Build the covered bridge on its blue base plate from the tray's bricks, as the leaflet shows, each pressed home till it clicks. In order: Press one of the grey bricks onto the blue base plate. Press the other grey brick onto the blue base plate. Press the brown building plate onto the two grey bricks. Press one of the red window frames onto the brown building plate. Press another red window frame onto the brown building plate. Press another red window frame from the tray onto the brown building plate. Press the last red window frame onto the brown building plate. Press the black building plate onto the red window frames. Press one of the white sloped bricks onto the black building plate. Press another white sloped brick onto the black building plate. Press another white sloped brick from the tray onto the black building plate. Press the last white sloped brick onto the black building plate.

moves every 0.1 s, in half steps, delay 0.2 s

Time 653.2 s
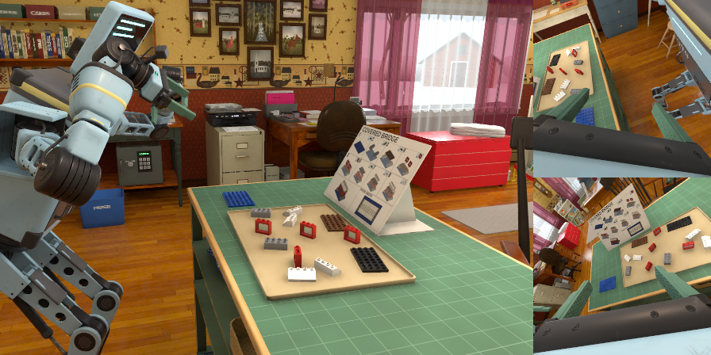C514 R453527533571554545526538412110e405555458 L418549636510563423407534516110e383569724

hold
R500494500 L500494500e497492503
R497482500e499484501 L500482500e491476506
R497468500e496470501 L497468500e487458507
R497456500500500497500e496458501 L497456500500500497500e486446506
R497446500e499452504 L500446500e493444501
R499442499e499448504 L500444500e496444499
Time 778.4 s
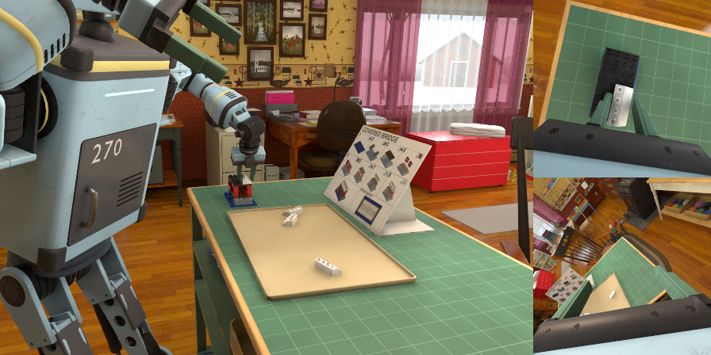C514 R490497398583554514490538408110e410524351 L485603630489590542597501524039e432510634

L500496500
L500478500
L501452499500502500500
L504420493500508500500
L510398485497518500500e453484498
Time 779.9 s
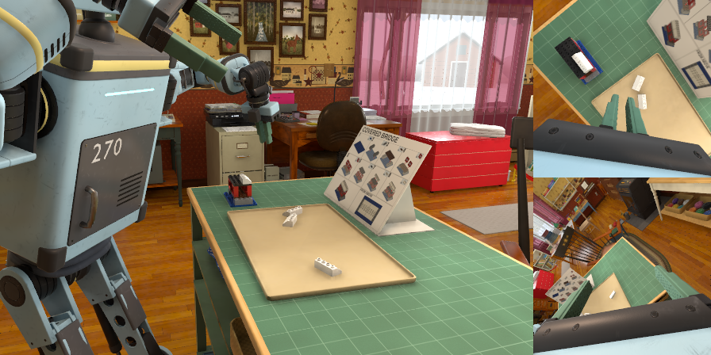C514 R490497398583554514490538408110e409524351 L505562591518595524578501438014e438510634

L548520386494560508500
L544526385494560508500
L542530386496560507500e598534440
L541534387497558508500e593530435
L541538387497558508500
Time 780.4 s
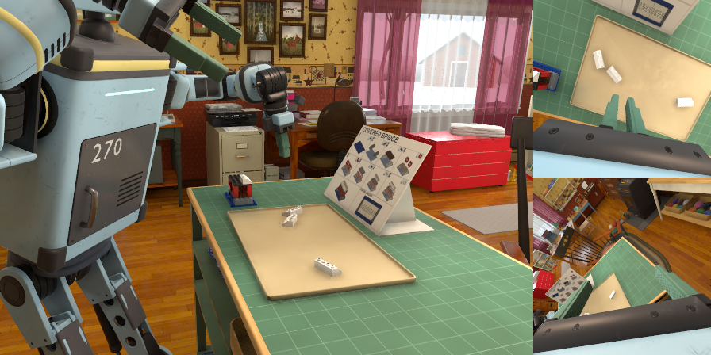C514 R490497398583554514490538408110e409524351 L518568558519598507532501405014e468521624

L537546389498560510500
L535546390500560508500
L534550394500560508500
L532556396501560507500
L531560397503560506500
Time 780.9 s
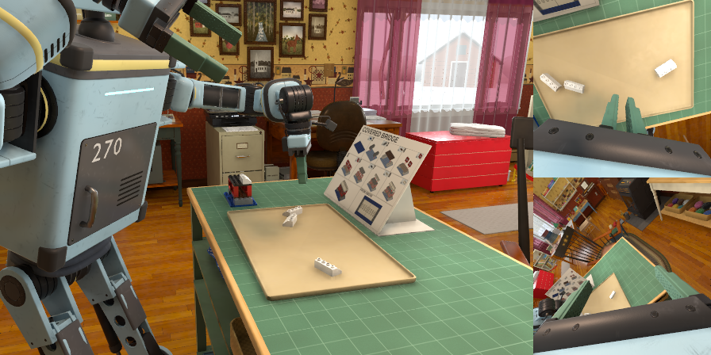C514 R490497398583554514490538408110e409524351 L529579527510599498475500403014e492531603

L529566401504558507500
L526572407504556507500e532524399
L525578417504550504500
L522580431504540501500
L513570456501522501500
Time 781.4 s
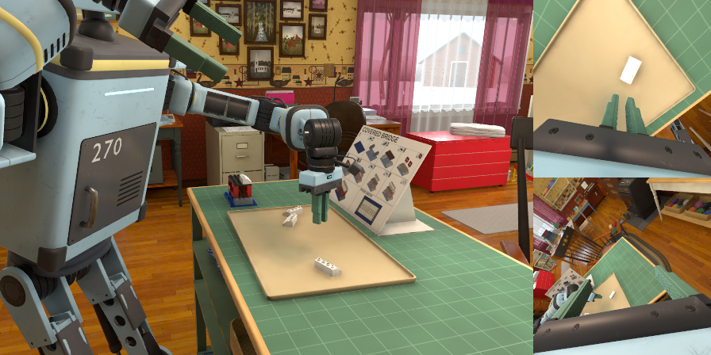C514 R490497398583554514490538408110e409524351 L537597500501600499427500432014e505539575

L506550480
L504524496
L501508501
hold
hold
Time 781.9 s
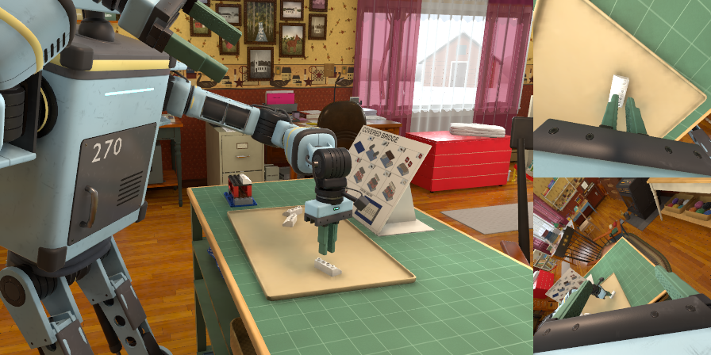C514 R490497398583554514490538408110e409524351 L539611491500600500418500443014e506546560

L500500500
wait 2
L500518500
L500534500
L500536500
L500526500
